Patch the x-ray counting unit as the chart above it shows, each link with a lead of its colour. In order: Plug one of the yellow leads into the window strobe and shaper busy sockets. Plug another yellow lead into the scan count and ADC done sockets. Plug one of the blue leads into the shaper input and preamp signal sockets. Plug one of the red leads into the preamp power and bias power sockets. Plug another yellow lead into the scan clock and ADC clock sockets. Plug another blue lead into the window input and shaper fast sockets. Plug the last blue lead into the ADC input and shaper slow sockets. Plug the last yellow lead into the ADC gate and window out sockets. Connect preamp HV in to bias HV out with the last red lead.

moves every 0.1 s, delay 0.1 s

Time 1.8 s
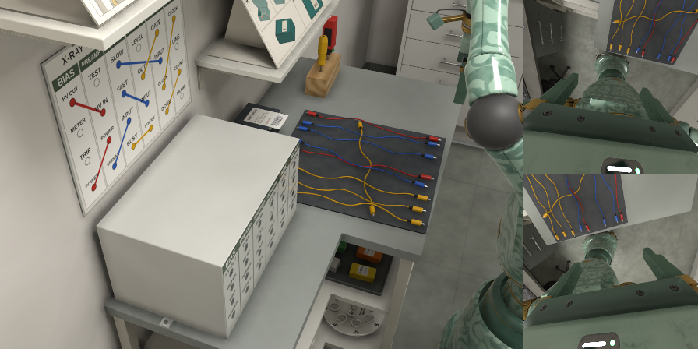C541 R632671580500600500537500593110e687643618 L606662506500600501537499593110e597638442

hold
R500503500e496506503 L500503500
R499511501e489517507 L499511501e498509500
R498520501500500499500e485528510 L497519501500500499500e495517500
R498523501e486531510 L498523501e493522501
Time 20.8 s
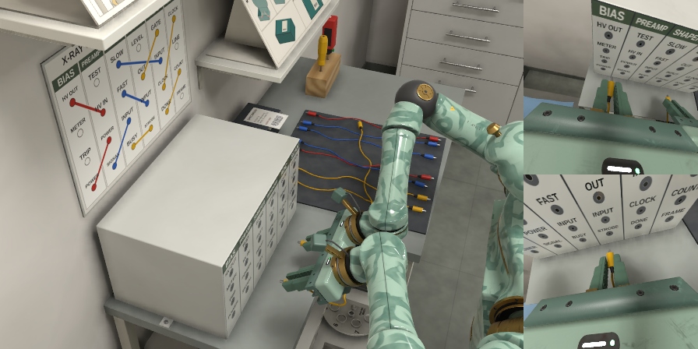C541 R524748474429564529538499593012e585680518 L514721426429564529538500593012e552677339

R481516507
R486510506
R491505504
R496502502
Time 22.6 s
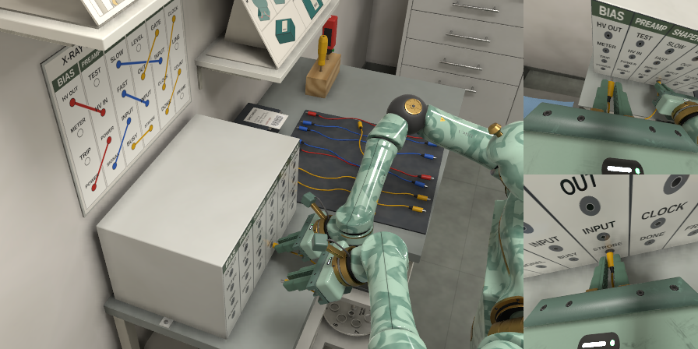C541 R510754480429564529538500593012e583688520 L514721426429564529538500593012e552677339

hold
hold
hold
R498500501
R502499499
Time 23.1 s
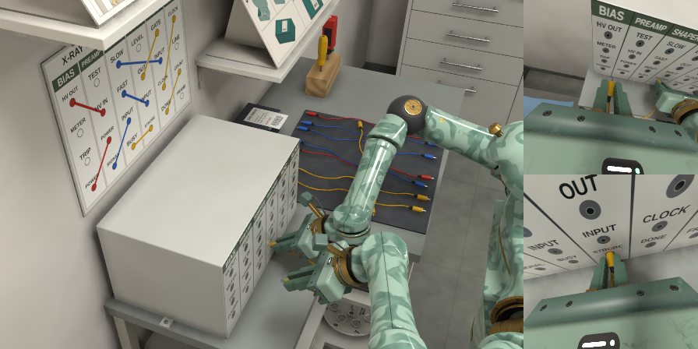C541 R509754481429564529538500593012e583688520 L514721426429564529538500593012e552677339

R503499499
hold
hold
L501499500
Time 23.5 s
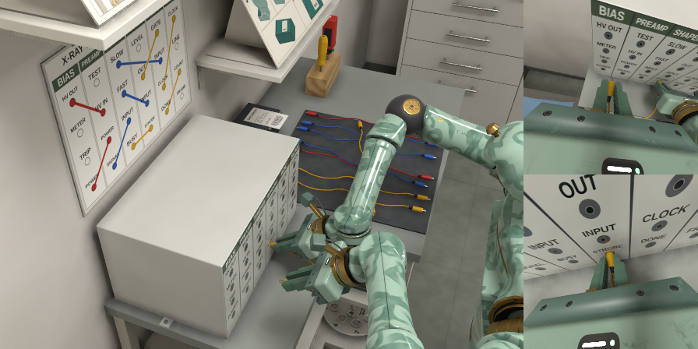C541 R509754481428563529537500593012e583687520 L514721426429564529538500593012e552677339

hold
hold
R502499499500500500514
hold
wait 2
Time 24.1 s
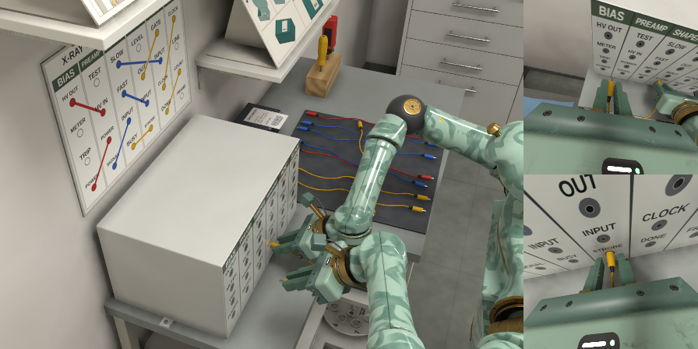C541 R510754480428563529537501593026e583687520 L514721426429564529538500593012e552677339

R502498499
R506495498
R511490496 L501501502
R517485494 L502504507
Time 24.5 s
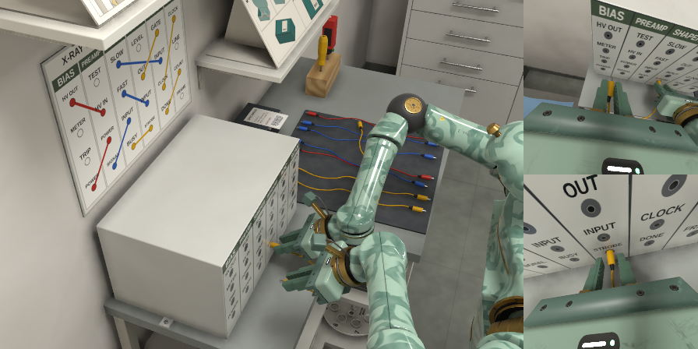C541 R512752480428563529537500593026e583685520 L514722426429564529538500593012e552677339

R523480496 L504510514
R528475501 L506517523
R531470510 L509524531
R532469521500500499500 L510529537
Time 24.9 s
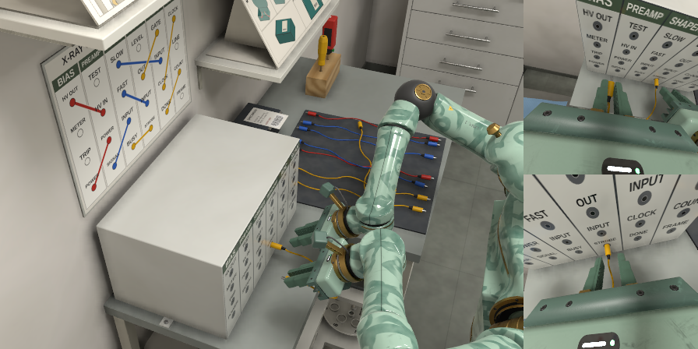C541 R521744479428563529537501593026e587679522 L515727433429564529538500593012e548676346

R534467529 L511532540
R534466534e538479537 L511533541
R532468533500501499500e539484536 L508531538
R529471530 L503528532
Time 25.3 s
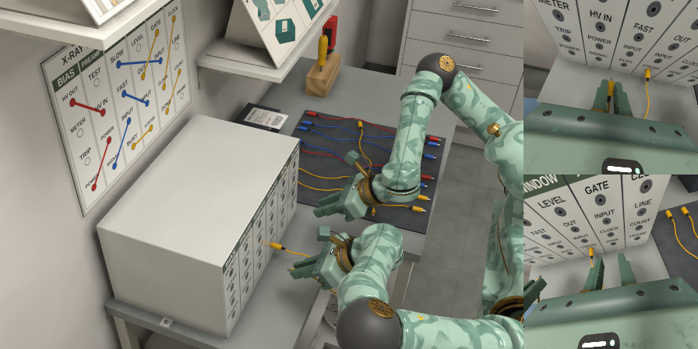C541 R535731491428563528537501593026e599668534 L519740450429564528537500593012e539677368

R523477524 L495525525
R515484516 L488521518
R508491509 L483518513
L482515509
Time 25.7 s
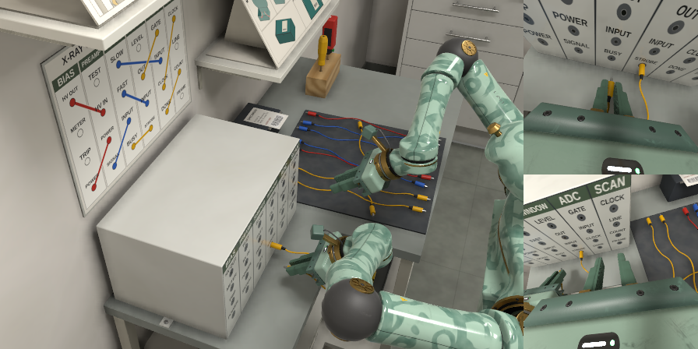C541 R543722500429564528537501593026e613665545 L516750460429565528537500593012e535683382

L485511505
R501499499 L490507503
L494503502
R501499500
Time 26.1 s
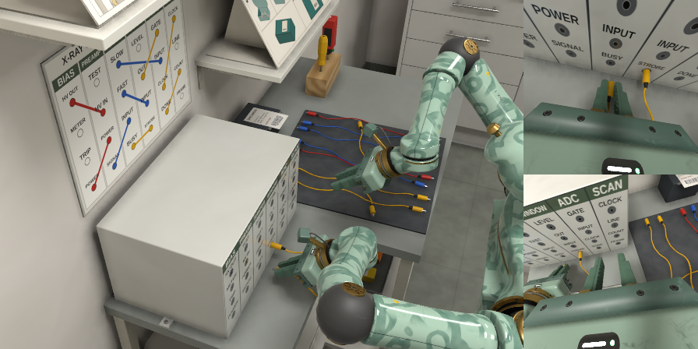C541 R543722500429564529538500593026e614664545 L510755462429565529537500593012e534688384

hold
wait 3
L499498499
L496497499500500501500
L492496499
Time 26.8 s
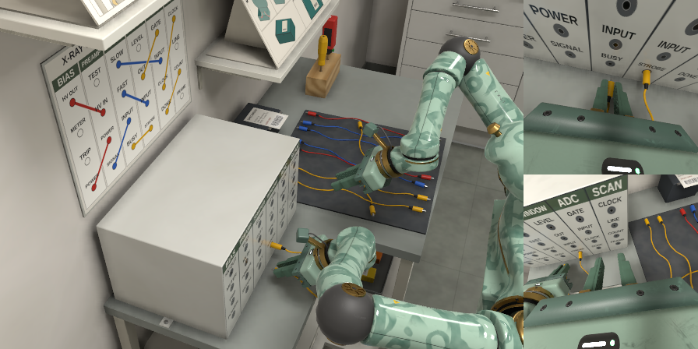C541 R543722500429564529538500593026e614664545 L510755462429564529537500593012e534688384

L489496499
L489496500
L490497502
L492499503
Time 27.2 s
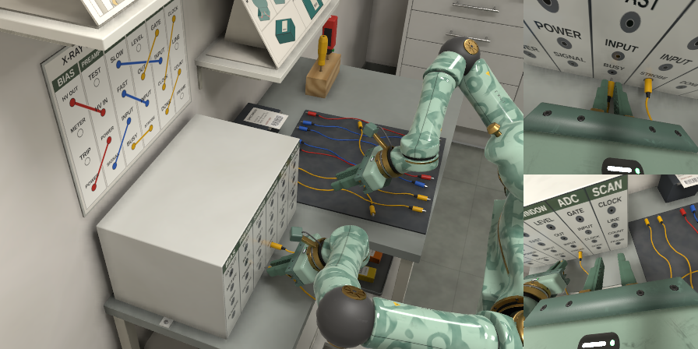C541 R543722500429564529538500593026e614664545 L505753462429564529537500593012e534688382

L492499503
L493500503
L492500503501500501500
L492500503
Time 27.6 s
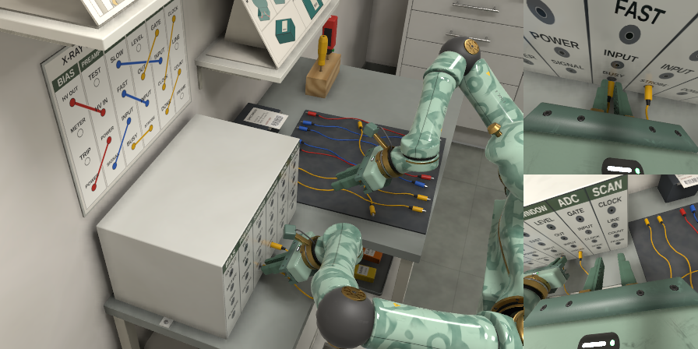C541 R544722500429564529538500593026e614664545 L503753463429564529537500593012e534689383

L492500503
hold
hold
hold
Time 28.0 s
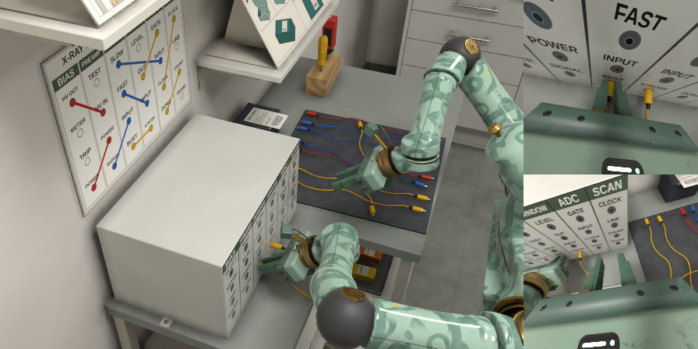C541 R544722500429564529538500593026e614664545 L501753464429564529537500593012e534689383

L500500500
L502499499
L503499499
hold
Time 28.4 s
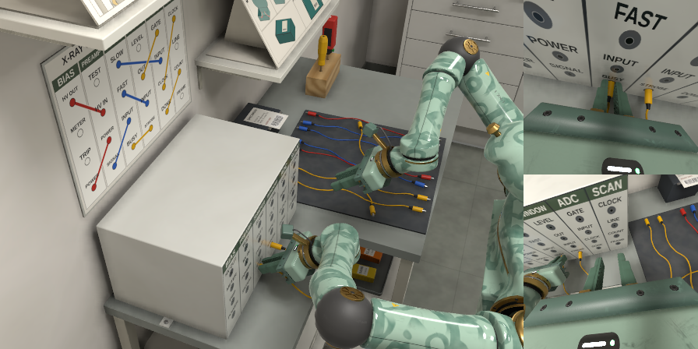C541 R543722500429564529538500593026e614664545 L501753464428563529537500593012e533689383

hold
L503499499500500500514
hold
hold
hold
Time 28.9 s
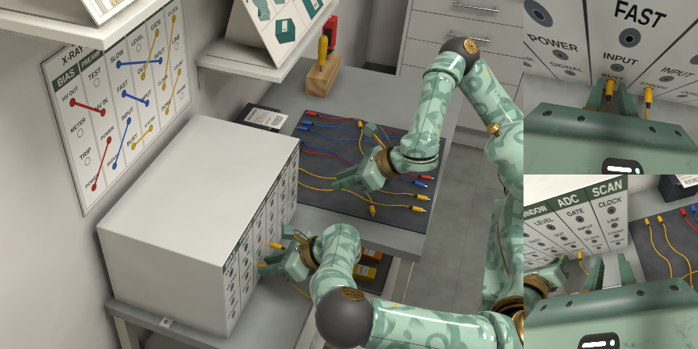C541 R543722500429564529538500593026e614664545 L502753464428563529537500593026e534689383

L501498499
L504495498
R501498501 L510490496
R503495503 L516485493
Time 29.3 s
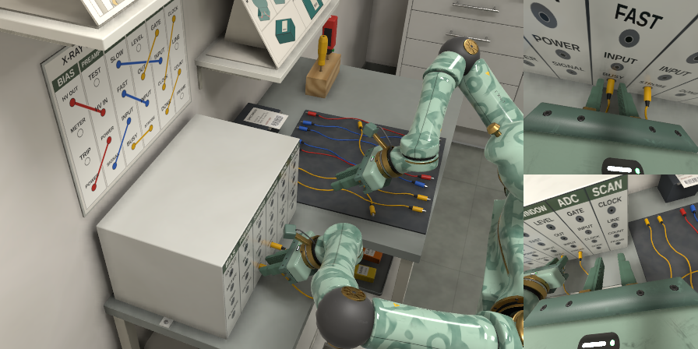C541 R543722500429564529538500593026e614664545 L504751463428563529537500593026e534687382

R505489506 L521478490
R507483510500499500500 L523470487
R508479514 L522463483
R509478515 L520457480499500499500
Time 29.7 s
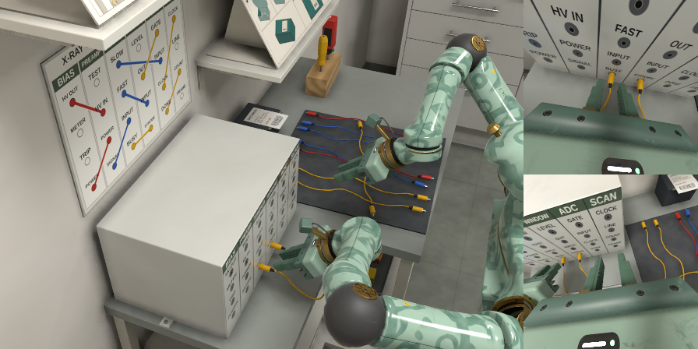C541 R545717503428564528537500593026e618663548 L512742458428563530538500593026e536681379

R508481513 L517453478499499499500
R505487508 L515451478
R503492505 L514452478
L512456480500499499500
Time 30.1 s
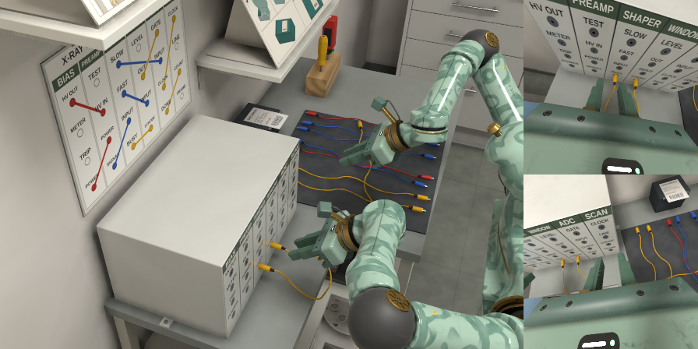C541 R548710508429564528537501593026e627663552 L519721448428563529537500593026e545668365

L510465484
L507476490
L503487494
L501494497
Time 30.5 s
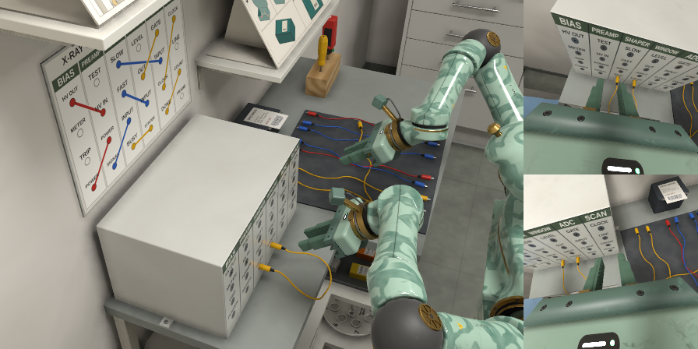C541 R548710509429564528537500593026e627663552 L522710444429564529537500593026e549664358

R501500500500499500500
hold
hold
R500499499 B500498498
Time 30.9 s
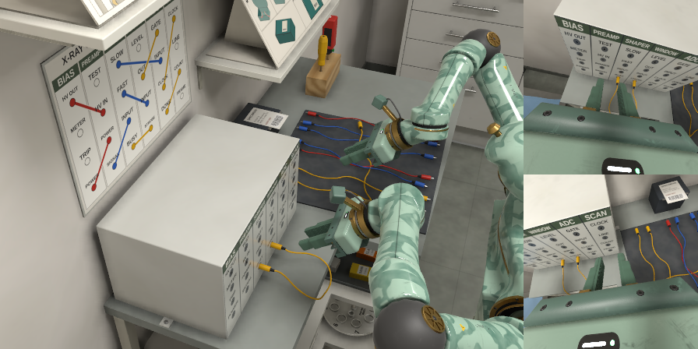C541 R548710509428564528536500593026e628663552 L522710443429564528537500593026e549664358

B499489493
B498477485
B496465477
R502500504500500500500 B495457471
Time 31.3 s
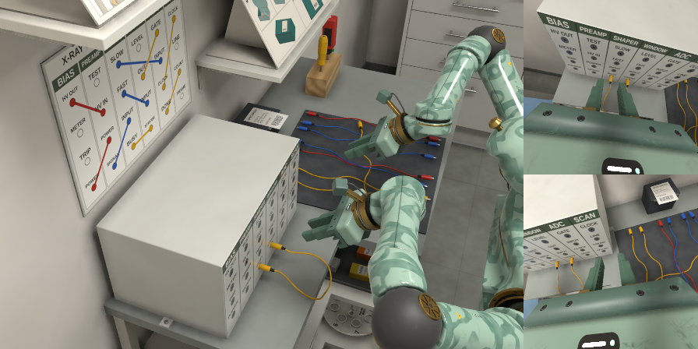C541 R553710517429564530539500592026e632663557 L525710453430564531539499592026e550664364

B494450467
R501499500 B493447464
B493446464
R502499500 B494448466
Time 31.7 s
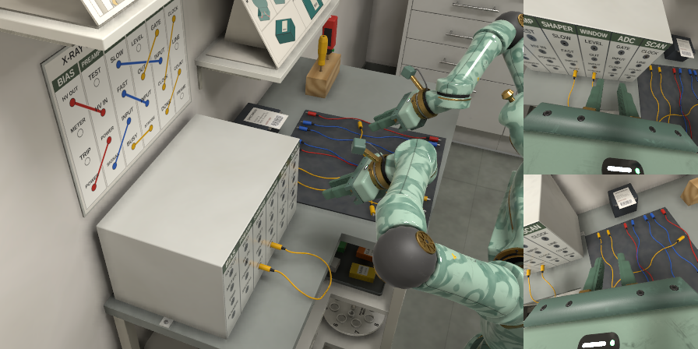C541 R576710549433564538549500587026e660663581 L541710488433564538549500587026e556664400

B495454470
B496463475
B497474482
B498486491
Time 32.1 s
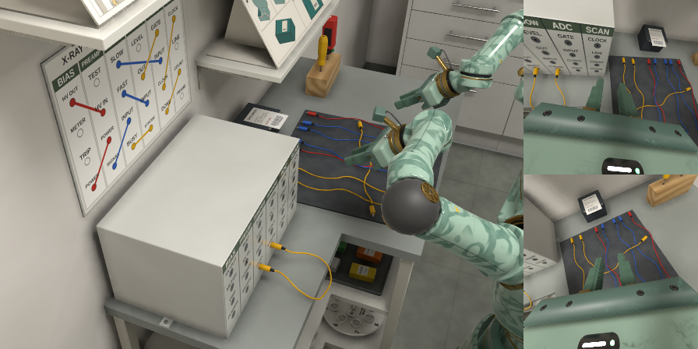C541 R593710569436564542555500583026e679663595 L554710511436564543555500583026e562664421

hold
hold
hold
hold
